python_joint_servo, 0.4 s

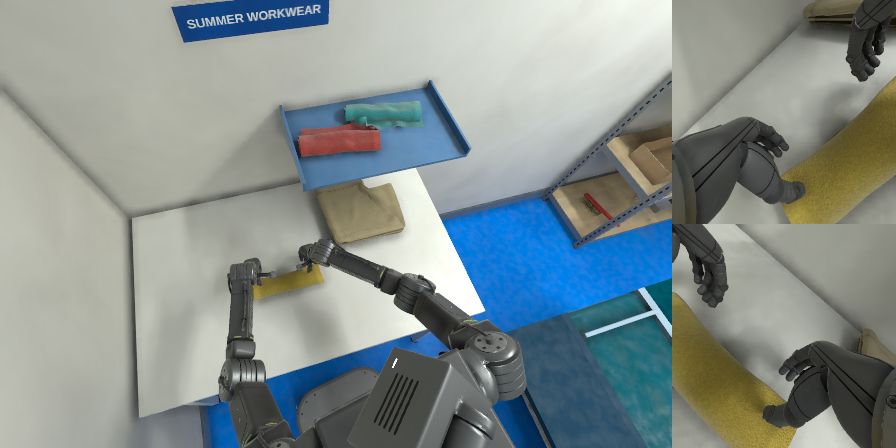R joints 41 7 -55 57 26 -57 45, 578 -24 47, -21 15 -97, 98 2 -21, 42, tips 13 12 105, 18 67 105, 3 67 105, -11 67 102, -23 69 92. L joints 37 12 -34 55 29 -58 9, 600 141 48, -22 -3 -97, -96 20 21, 43, tips 13 -12 105, 17 -67 105, 3 -67 105, -11 -67 102, -23 -69 92. Torso joints 870. Base. Camera 151 126 1214, 40 -24 -88, -42 -91 6
right.servo_j([0.711, 0.130, -0.958, 0.996, 0.450, -0.989, 0.786])
right.gripper.move(0.042)
right.move_thumb(0.013, 0.012, 0.105)
right.move_index(0.018, 0.067, 0.105)
right.move_middle(0.003, 0.067, 0.105)
right.move_ring(-0.011, 0.067, 0.102)
right.move_little(-0.023, 0.069, 0.092)
left.servo_j([0.644, 0.207, -0.588, 0.953, 0.502, -1.012, 0.151])
left.gripper.move(0.043)
left.move_thumb(0.013, -0.012, 0.105)
left.move_index(0.017, -0.067, 0.105)
left.move_middle(0.003, -0.067, 0.105)
left.move_ring(-0.011, -0.067, 0.102)
left.move_little(-0.023, -0.069, 0.092)
torso.move(0.870)
base.move(0.000, 0.000, 0.000)

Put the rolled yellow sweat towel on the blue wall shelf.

right.servo_j([0.719, 0.119, -0.966, 0.966, 0.409, -0.944, 0.794])
right.move_thumb(0.013, 0.012, 0.104)
right.move_middle(0.004, 0.067, 0.105)
right.move_little(-0.024, 0.068, 0.092)
left.servo_j([0.645, 0.200, -0.586, 0.935, 0.488, -0.946, 0.146])
left.move_thumb(0.013, -0.011, 0.104)
left.move_ring(-0.011, -0.068, 0.102)
